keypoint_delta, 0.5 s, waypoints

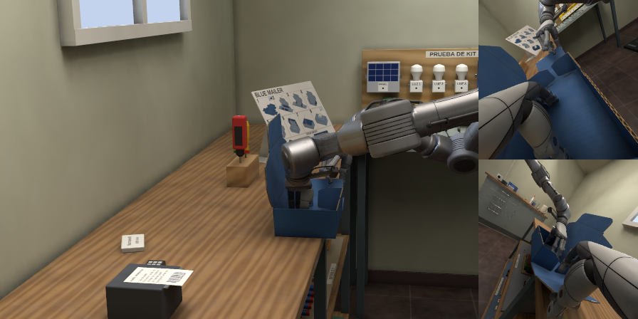R 264 513 1984, -25 91 -34, -52 -42 -74, 25, tips 15 22 122, 17 78 124, 6 47 81, -11 44 71. L 153 550 1751, -1 100 3, -5 3 -100, 104, tips 9 10 132, 25 -112 135, 6 -113 135, -11 -113 132. Base. Camera 566, -1 21 98, 100 3 0

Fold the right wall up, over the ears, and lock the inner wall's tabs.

R482436431503498492512501495t500502500i500501500m501500499r500500500 L500509502503498495502502495t501495501i500500501m498497501r500500500 B500500500
